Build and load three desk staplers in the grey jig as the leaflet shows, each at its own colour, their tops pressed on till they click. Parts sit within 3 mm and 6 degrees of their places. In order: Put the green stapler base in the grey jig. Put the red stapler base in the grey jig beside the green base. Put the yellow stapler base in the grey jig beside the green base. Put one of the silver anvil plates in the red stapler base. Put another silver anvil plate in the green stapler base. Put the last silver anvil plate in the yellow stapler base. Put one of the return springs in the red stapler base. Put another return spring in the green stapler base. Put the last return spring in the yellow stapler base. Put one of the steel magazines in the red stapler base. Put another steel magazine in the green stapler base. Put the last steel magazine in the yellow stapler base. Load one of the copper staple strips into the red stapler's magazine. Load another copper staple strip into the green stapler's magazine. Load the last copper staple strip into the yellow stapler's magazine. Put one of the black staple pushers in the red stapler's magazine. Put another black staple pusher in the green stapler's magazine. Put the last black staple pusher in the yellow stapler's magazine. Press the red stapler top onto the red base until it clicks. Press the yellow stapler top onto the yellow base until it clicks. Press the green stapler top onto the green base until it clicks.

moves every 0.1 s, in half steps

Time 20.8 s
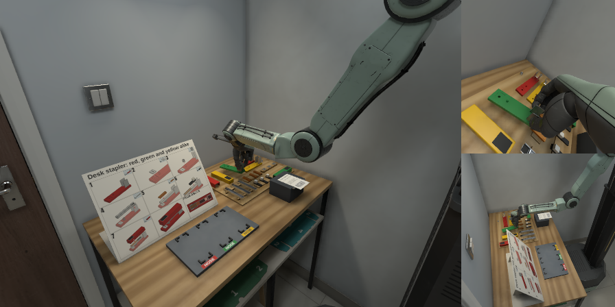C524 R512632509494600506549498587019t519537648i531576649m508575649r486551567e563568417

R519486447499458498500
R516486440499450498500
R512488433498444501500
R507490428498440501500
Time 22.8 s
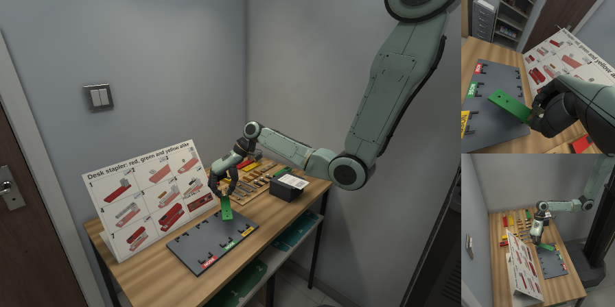C524 R492627440499600496402499479019t519537648i531576649m508575649r486552567e585579395

R448506437498440501500
R445508434497440499500
R443510435497440499500
R447514442498448501500
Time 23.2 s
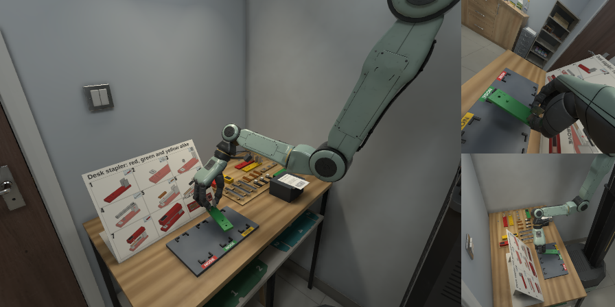C524 R480629426501600496421499438019t519537648i531576649m508575649r486552567e572576401

R454516452498460501500
R470520469499476498500
R484524483
R496518493498498501500
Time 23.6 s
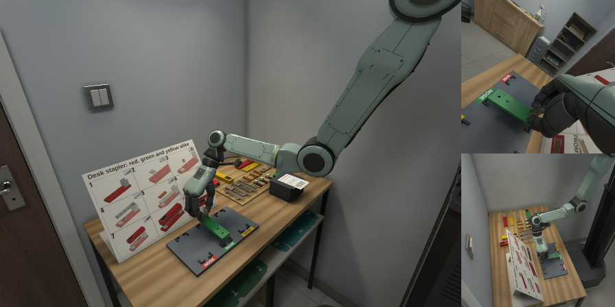C524 R475633420503600497431499427019t519537648i531576649m508575649r486552567e564573403

hold
hold
hold
R498508501498500501500
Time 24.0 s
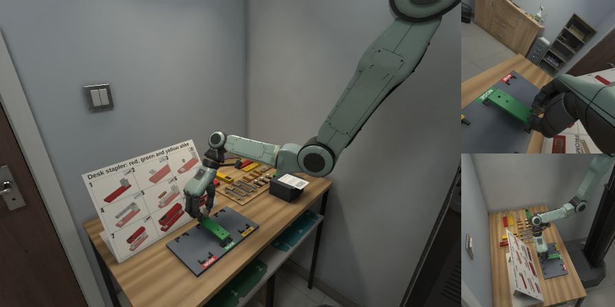C524 R475634420502600496432498427019t519537648i531576649m508575649r486552567e564573403

R498516501
R500516500498500501500
R500512500
R500510500
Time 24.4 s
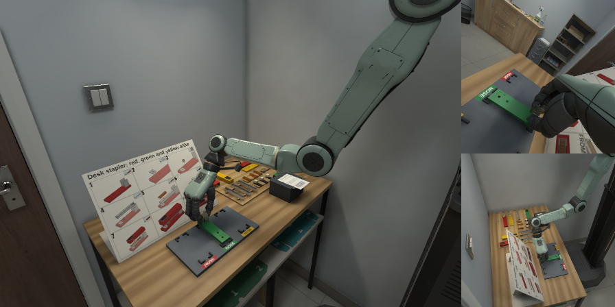C524 R474638420501600495432497427019t519537648i531576649m508575649r486552567e563572404

R502508499
R503504496
R503502496
R502504499498498496500
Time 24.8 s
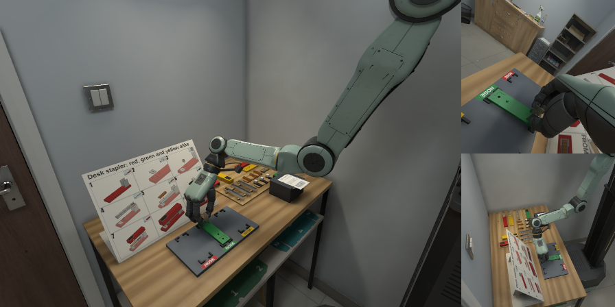C524 R475639419501600495432497427019t519537648i531576649m508575649r486552567e564573403

R499506503495498496500
R497508504494500494500
R499508503494500494500
R498504501
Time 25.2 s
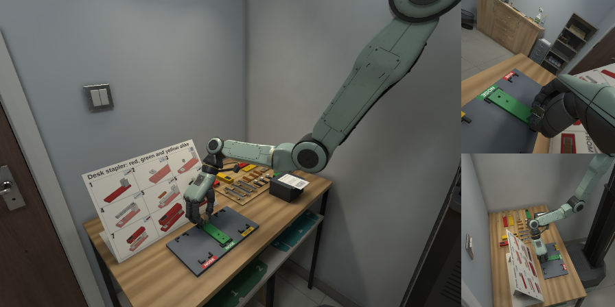C524 R475640420506599491432497426019t519537648i531576649m508575649r486552567e560571406

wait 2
R500500500t501514496i499493498m500493497
Rt501500500i500499500m500499500
Rt500499500i500501500m500501500
hold
Rt500500499i500501500m500501500
Ri500501500m500501500
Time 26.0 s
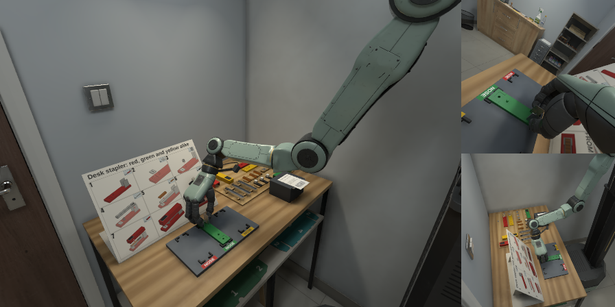C524 R475640420506599491432497426023t519535648i531578650m509577650r486552567e560571406

Rt500496500i500505500m500505500r500500501
Rt500493501i500507500m500507500r500498505
Rr500499506
R500494500t500500501i500499500m500499500r500499506
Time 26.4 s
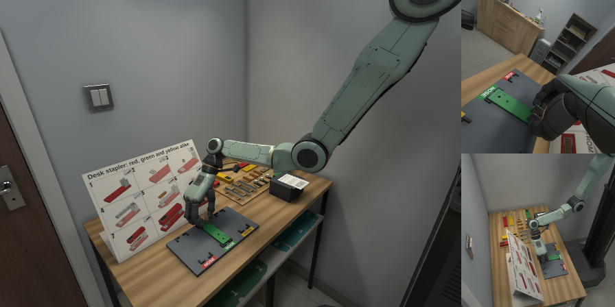C524 R475640420506599491432497426036t519528649i531584650m509584650r486551572e560571406

R500466500m500498500r501499506
R503440505500502500500r501499505
R517444532500508500500r500498504
R533462562500514500500r500499503
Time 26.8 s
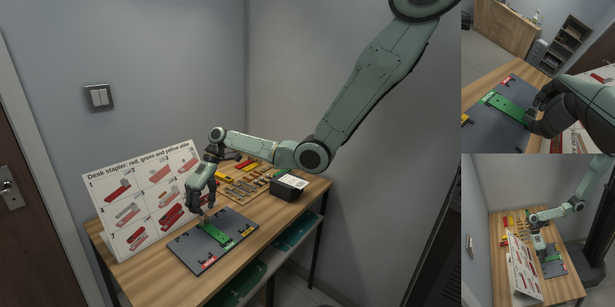C524 R477630424505599491429497429031t520531649i531581650m509582650r486549579e562572406

R546476591501524502500
R553484608504532503500
R557490612505536502500
R556492610504540500500
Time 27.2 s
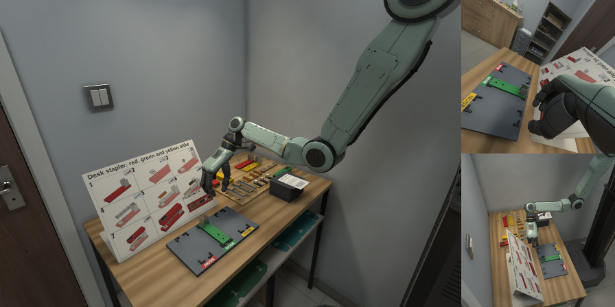C524 R487627444501600492416497445031t519531649i531581650m509582650r487548580e570573409

R556494610504542500500
R556496610507542501500
R555498611507544501500
R554498610506546499500
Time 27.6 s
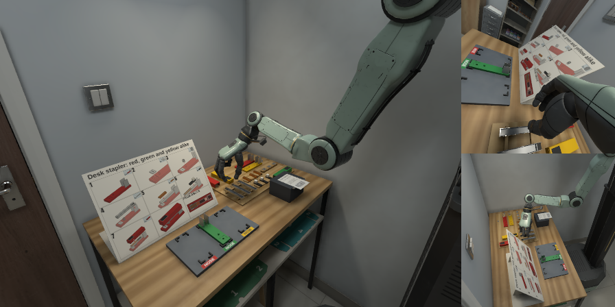C524 R500625472498600496402497479031t519531649i531581650m509582650r487548580e576573413

R554500610506546499500
R554500610508546498500
R554502610508546498500
R554502610508546498500
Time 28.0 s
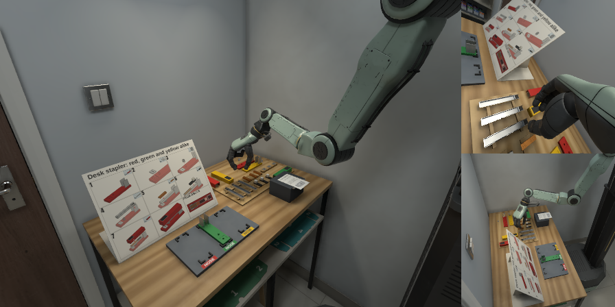C524 R512625496498600500401498514031t519531649i531581650m509582650r487548580e579573418

R555504611508544498500
R555504611507544496500
R555506611507544496500
R553508612507542496500
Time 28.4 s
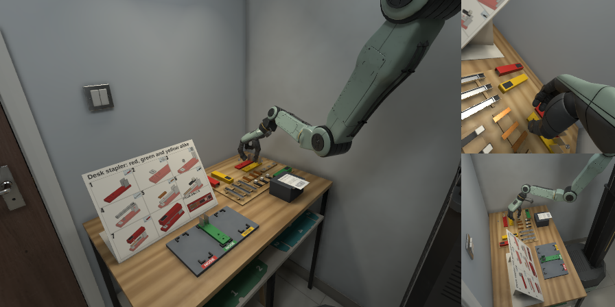C524 R523626517500600504409499541031t519531649i531581650m509582650r487548580e581569426

R553510612507538496500
R552512611507536496500
R546516596505530497500
R535518574504522498500
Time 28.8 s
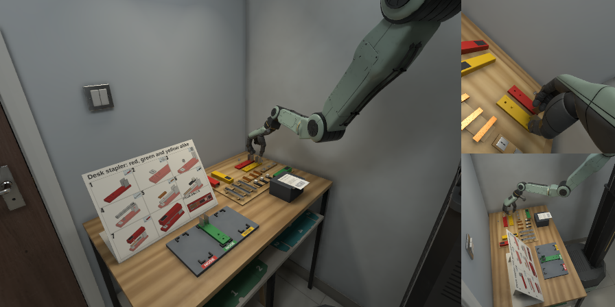C524 R535630542504600506424499565031t519531649i531581650m509582650r487548580e581562439

R520522546504512498500
R509522520504506498500
R501514506
hold
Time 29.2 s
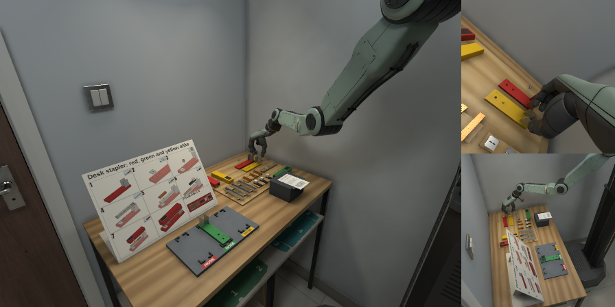C524 R537633547505600507427499568031t519531649i531581650m509582650r487548580e580558444

hold
R499502498
hold
hold
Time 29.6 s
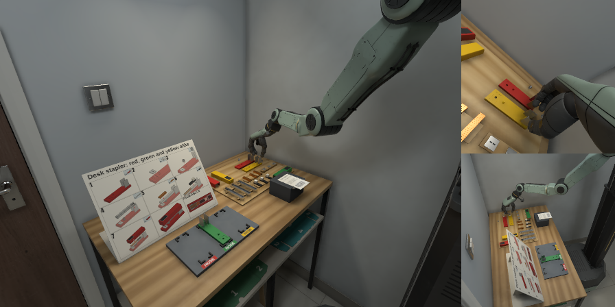C524 R537633547505600507427499568031t519531649i531581650m509582650r487548580e580559444

R500512500
R500526500
R500528500
R500522500
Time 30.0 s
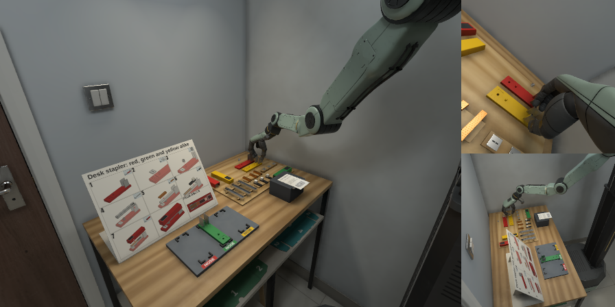C524 R537638547505600507427499568031t519531649i531581650m509582650r487548580e580557446

R500514500
R501516497
hold
Rm499502501
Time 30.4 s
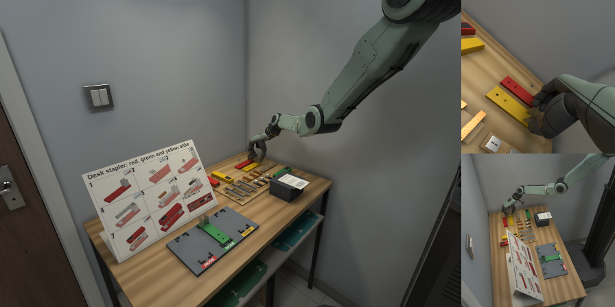C524 R537638547504600509427497568030t519531649i531581650m508580649r487548580e580557446

hold
hold
R501514497496500497500m500503502
R502510499
R502502499
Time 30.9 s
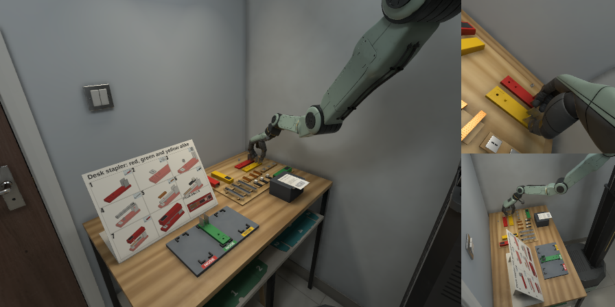C524 R537638547504599509427496568030t519531649i531581650m508580650r487548580e580558445

R502490499m500503502
R502476499
R500464500m500500499
R499462498m500499499
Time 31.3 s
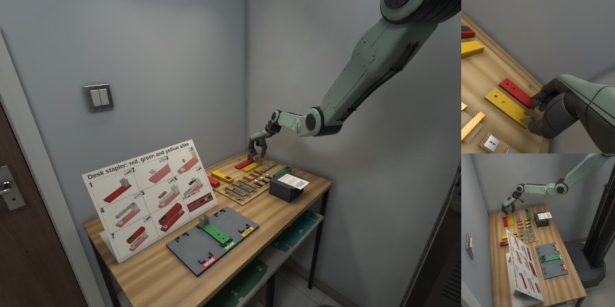C524 R537634547505600508427498568032t519531649i531581650m508583651r487548580e581559444

R499472498
R500488500
hold
hold
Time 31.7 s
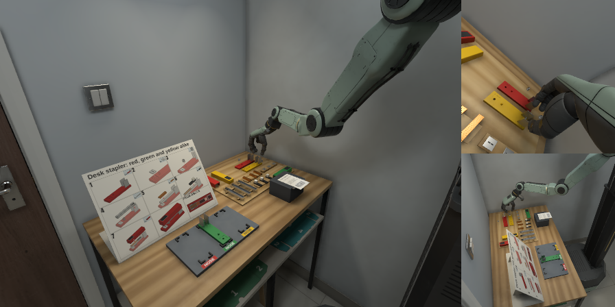C524 R537630547505600508427498568031t519531649i531581650m508582650r487548580e581559443

hold
R488492507503500496500t500502499i500501500m500499499
R476486515507500492500t500506499i499499500m500497499r500500499
R465494523516500478500t500501500i500500501m500498500r500499500
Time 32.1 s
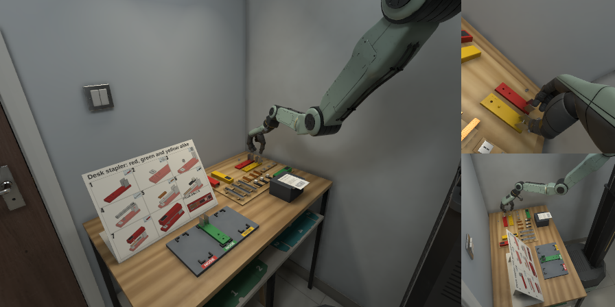C524 R534628549508599510427499568028t520533648i531581650m508581650r487549580e579558444

R459506524523502467500t500503500i500499500m500499500r500500499
R459510522525502466500t500498500i500498500r500500501
R466514518522500473500
R479520511514500484500i500499500
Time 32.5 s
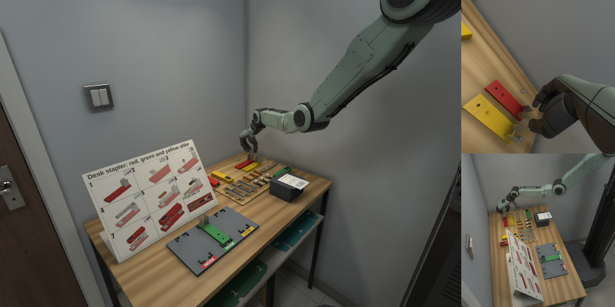C524 R527630554530592525428504569027t519533648i531580650m508580650r487548580e569554446

R490522507
R499516503
hold
hold
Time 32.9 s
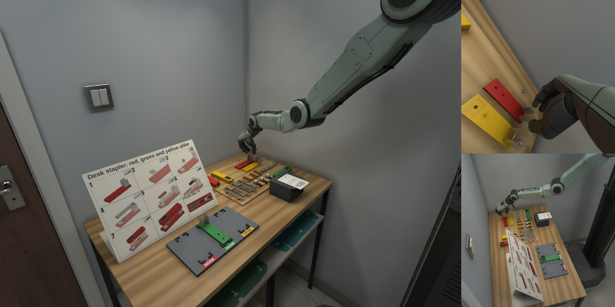C524 R526633555532591527428504569027t519533648i531579650m508580650r487548580e567552447

R499500498
hold
R500504500500498500500
R500508500
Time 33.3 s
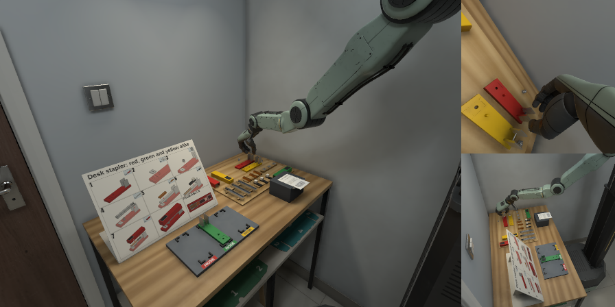C524 R526634555532591528428504569027t519533648i531579650m508580650r487548580e567552447

R500512500500498500500
R500512500
R499510503501498502500
R499510503
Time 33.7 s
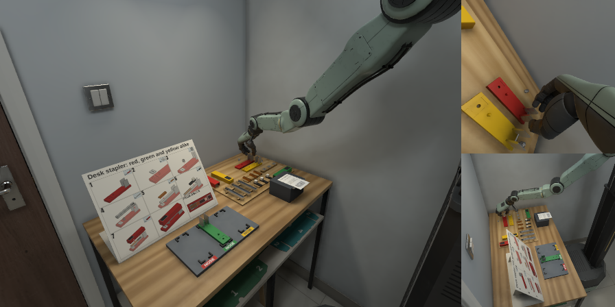C524 R526636555531591528427504568027t519533648i531579650m508580650r487548580e566551449

R500510500500498500500
R500510500
R500512500
R500510500
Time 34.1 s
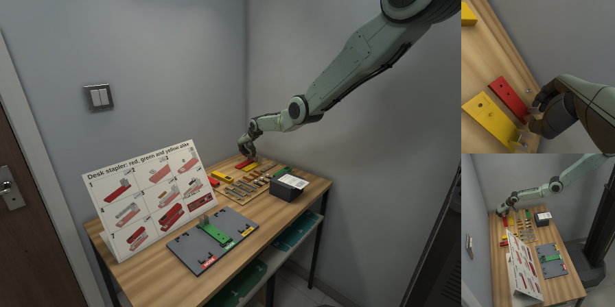C524 R526639556531591529426504567027t519533648i531579650m508580650r487548580e566549450

R500508500
R500504500
R500502500
hold
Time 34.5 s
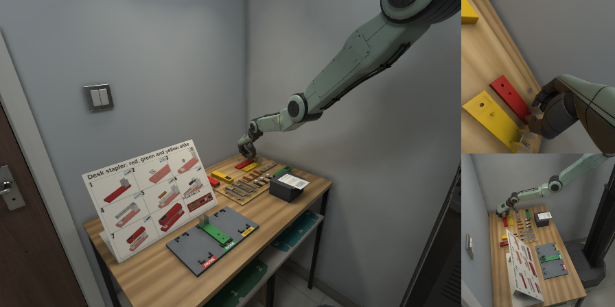C524 R526640556531591529426504567027t519533648i531579650m508580650r487548580e565548451

hold
hold
Rt500503500i500497500m500497500
Rt500504500i500495500m500496500
Rt500504500i500495500m500496500
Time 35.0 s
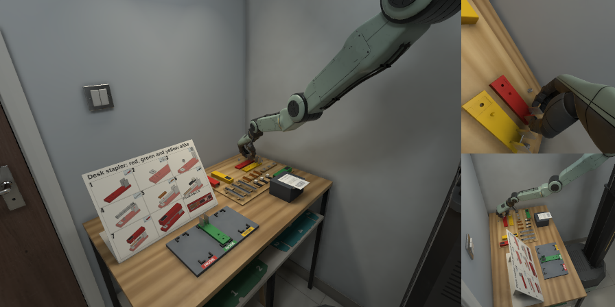C524 R526640556531591529426504567023t519534649i531577650m508577650r487548580e565548451

Rt500499500i500500499m500495500
Rt501505499i500497499m500498499r500500499
Rt502517495i499492498m500494497r500500497
Rt503528490i498487496m500490495r500500496
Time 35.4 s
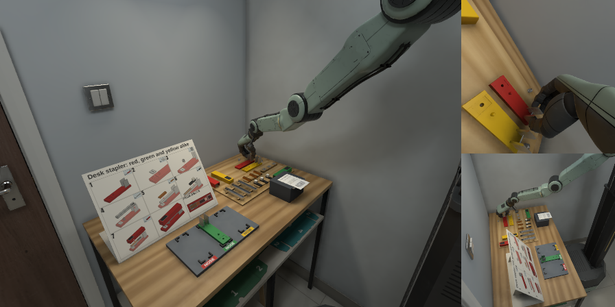C524 R526640556531591529426504567020t520536648i531575650m508575649r487548578e565548451

Rt503530489i498485495m499488494r500500496
Rm499487494r500500496
Rt503528490r500500497
Ri497485495r500500497
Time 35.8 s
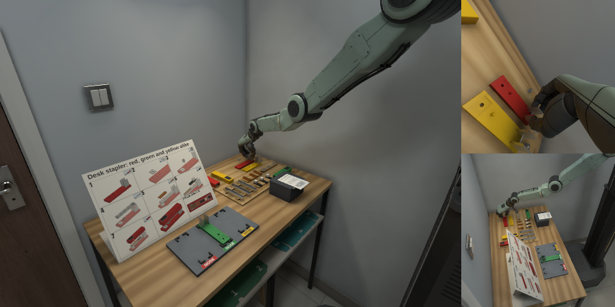C524 R526640556531591529426504567019t519537648i531575650m508575649r487548573e565548451

Rr500501497
hold
R500492500r500501497
R500476500
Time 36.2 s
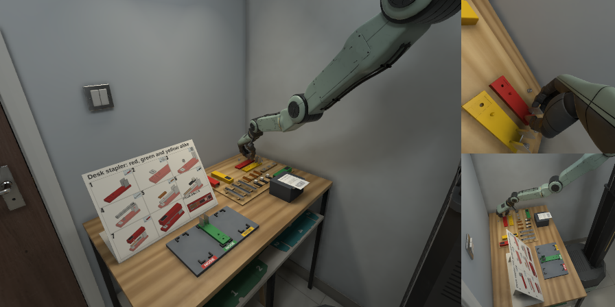C524 R526639556531591528426504567019t519537648i530575650m508575649r487550570e566549451

R496468488502498499500r500501498
R490472469502496499500
R485476454500494500500r500502499
R480476445500490500500
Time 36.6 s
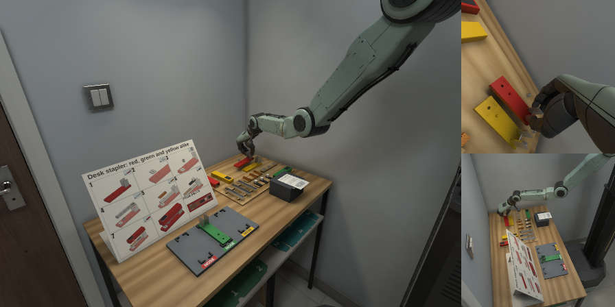C524 R523632548530591530424504564019t519537648i530575650m508575649r487551568e569558441

R475480432500486500500
R474484421499482498500
R469484408499476498500
R462482394500472500500
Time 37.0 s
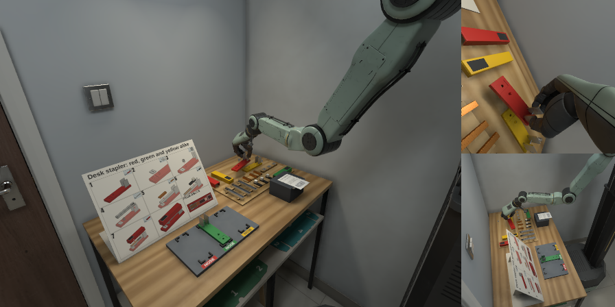C524 R517628530525590535414504552019t519537648i530575650m508575649r487552568e573568426

R458484382500468500500
R458486382499466498500
R458488382499466498500
R456488383500466500500
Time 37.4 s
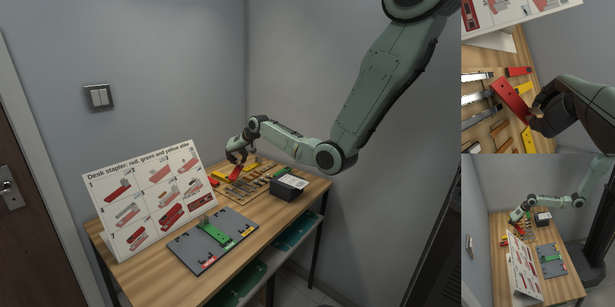C524 R507625504516590541404504529019t519537648i530575650m508575649r487552568e578575409

R456490383500464500500
R457492385500462500500
R455492386500462500500
R455494386498462501500
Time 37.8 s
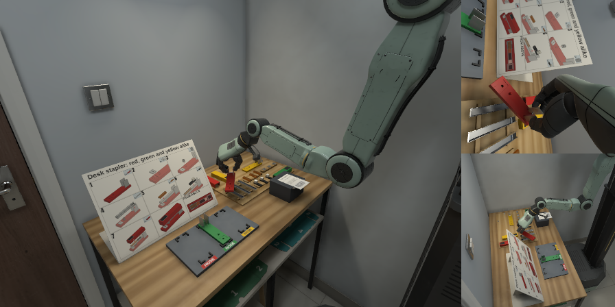C524 R498623479504589545400504501019t519537648i530575650m508575649r487552568e584578397

R453494387498462501500
R452496385499462498500
R451498386500462500500
R449500387498462501500
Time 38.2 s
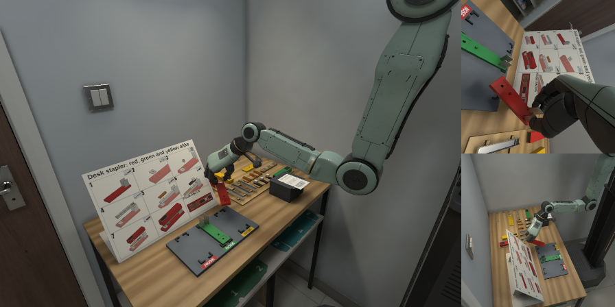C524 R487622454491589546404505473019t519537648i530575650m508575649r487552568e588579390

R449500387498464501500
R447502388498464501500
R445506389498464501500
R444508390498466501500
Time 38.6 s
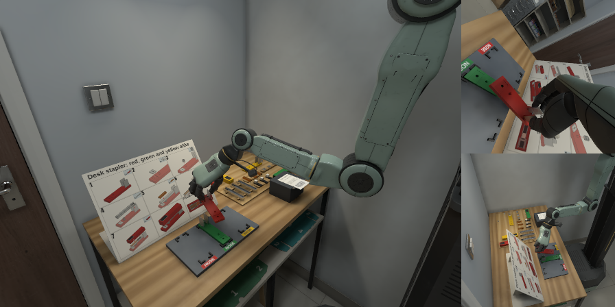C524 R475622429480589542414505449019t519537648i530575650m508575649r487552568e588579388

R442512390498468501500
R437518391498470501500
R442528404499472503500
R453536425499478503500
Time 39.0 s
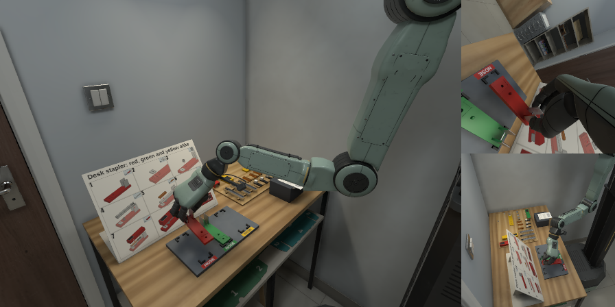C524 R463627407471588537427505432019t519537648i530575650m508575649r487552568e582579388

R468538453498486501500
R482534478
R494526492
hold
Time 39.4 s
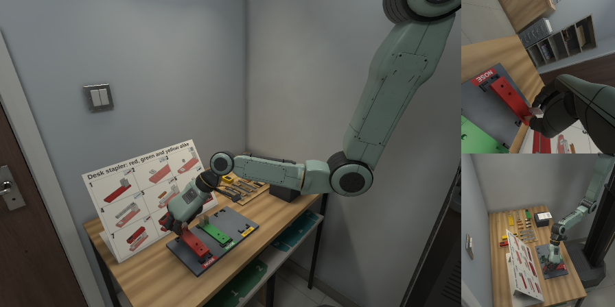C524 R460633402470588536430505429019t519537648i530575650m508575649r487552568e579578388

hold
hold
hold
R499508503496498500500
R499516503494496501500
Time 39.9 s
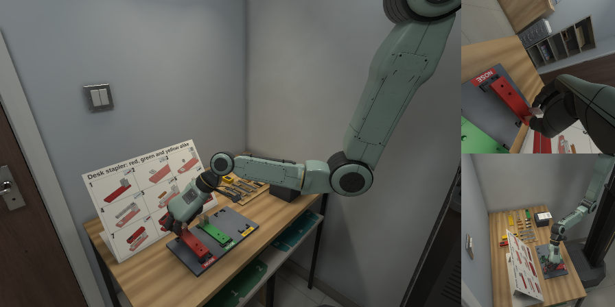C524 R460633402469588535430504429019t519537648i530575650m508575649r487552568e579578388

R499518503496498500500
R500514500
R501510497
R501508497
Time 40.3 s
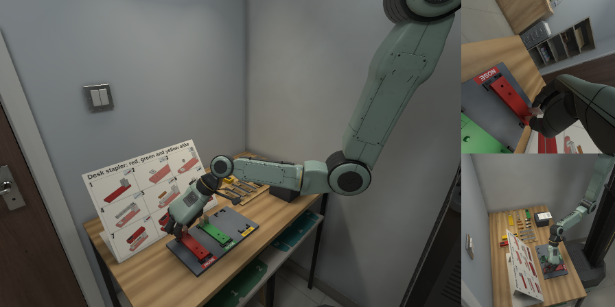C524 R459637403469589532431502428019t519537648i530575650m508575649r487552568e578578388

R504504498
R504502498
R502504499496500497500
R498506501495500496500i498484494m500488495
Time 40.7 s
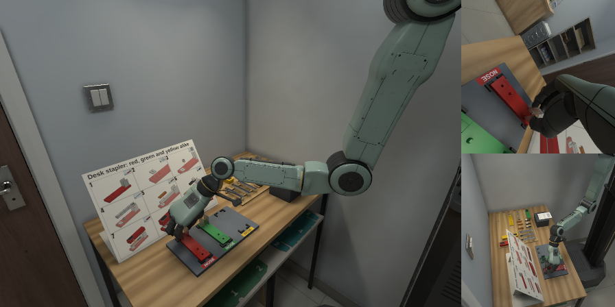C524 R460638402469590531431502428019t519537648i530575650m508575649r487552568e578578388

R499506503494498494500
R499506503494500494500
R498504501496500497500
R500502500
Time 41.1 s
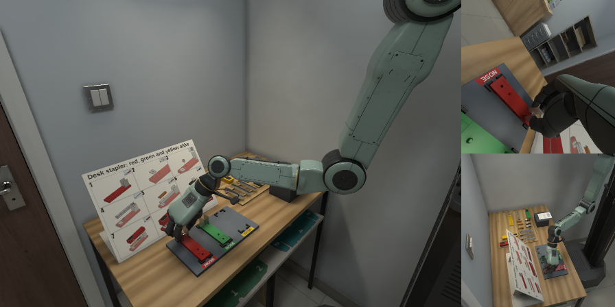C524 R459639403472592528431501427019t519537648i531575649m508575649r487552568e576578389

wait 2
Rt501514496i499492498m499494498
R500500500t500501500i500500501m500499500
Rt500499500i500501500m500501500
hold
Rt500500499i500501499m500501499
R500500500t500500499m500501500
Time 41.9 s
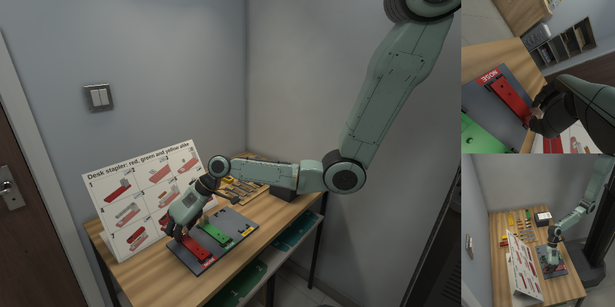C524 R460639402472592528431501427024t519534648i531577650m508577649r487552568e576578389

Rt500496500i500505500m500505500r500500501
Rt500493500i500507500m500507500r500498505
Rt501494501r500497508
R500494500t501497501m500503501r500497508
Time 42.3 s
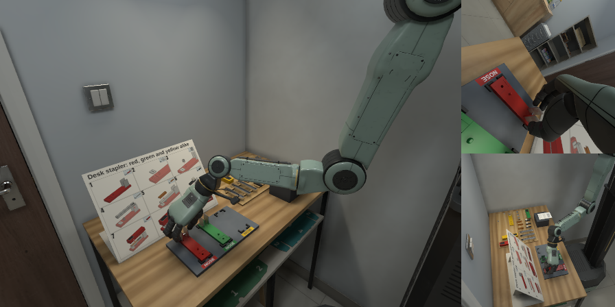C524 R460639402472592528431501427037t519528648i531584649m508584649r487549574e576578389

R500466500r500499506
R503440505t500501500
R516444530499506498500r500500502
R532464560499512498500
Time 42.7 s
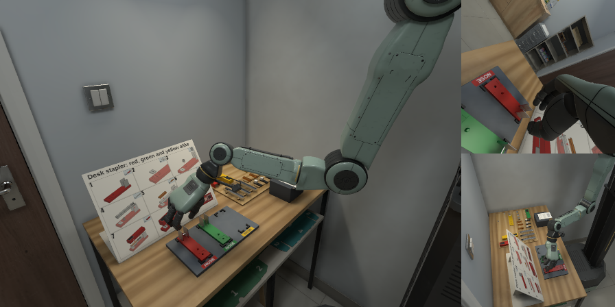C524 R462629407473592529429501429037t520528649i531584649m508584650r487548579e577578389

R545480585496520497500
R553488601495526496500
R555490607495530496500
R555494609495532496500
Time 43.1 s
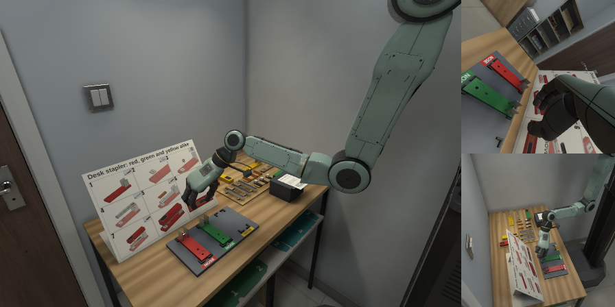C524 R474626429481594529417500444037t520528649i531584649m508584650r487548579e582578391

R555496607495534496500
R556498606495536496500
R556498606494536497500
R555500607494536497500
